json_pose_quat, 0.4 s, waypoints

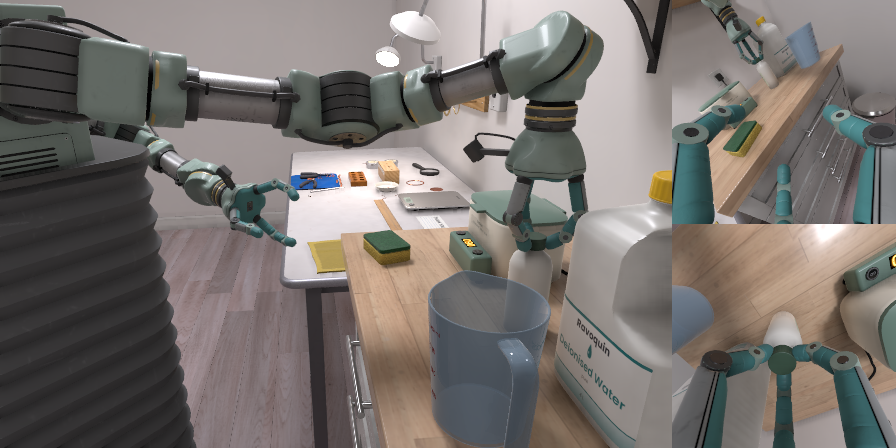R 451 -645 142, 0 0 -100, 97 -26 0, 23, tips 0 -22 145, 16 9 144, -16 9 143. L 394 -191 80, 0 -99 -17, -100 0 0, 97, tips 0 57 146, 49 -28 147, -49 -28 147. Camera -176 -842 394, 70 62 -35, 66 -75 -3
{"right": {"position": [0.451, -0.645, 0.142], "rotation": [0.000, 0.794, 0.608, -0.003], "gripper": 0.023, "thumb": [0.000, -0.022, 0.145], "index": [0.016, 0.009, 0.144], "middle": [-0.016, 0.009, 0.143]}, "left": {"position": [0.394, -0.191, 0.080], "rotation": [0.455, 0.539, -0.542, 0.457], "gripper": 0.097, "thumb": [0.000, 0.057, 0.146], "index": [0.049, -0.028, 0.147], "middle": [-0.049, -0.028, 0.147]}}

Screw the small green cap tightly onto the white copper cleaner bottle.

{"right": {"position": [0.450, -0.646, 0.135], "rotation": [0.001, 0.971, 0.240, 0.000], "gripper": 0.008, "thumb": [0.000, 0.008, 0.127], "index": [-0.016, -0.013, 0.117], "middle": [0.015, -0.012, 0.118]}, "left": {"position": [0.394, -0.192, 0.080], "gripper": 0.098, "thumb": [0.000, 0.057, 0.147]}}
